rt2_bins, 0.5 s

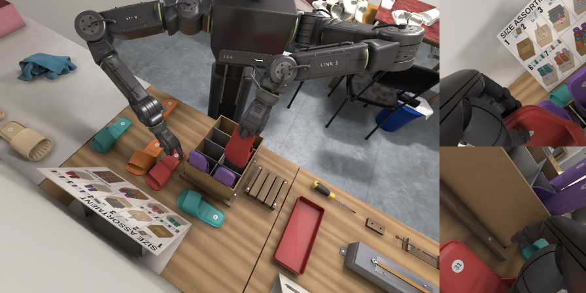R 403 -255 888, 15 -9 -99, 50 87 0, 81, tips 12 -8 104, 20 86 105, 5 87 105, -8 34 56, -18 33 50. L 460 -13 1141, 0 0 -100, -87 49 0, 7, tips 13 -26 104, 21 -46 106, 6 -47 105, -9 -36 47, -18 -35 43. Base. Camera 842 -137 1690, -51 8 -86, -3 99 11

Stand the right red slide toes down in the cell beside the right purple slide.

0 127 128 81 128 128 128 0 128 128 128 128 128 128 128 128 128 128 128 128 128 128 128 135 123 72 133 136 134 255 128 128 128 128 129 128 128 128 128 128 128 128 128 128 128 128 128 128
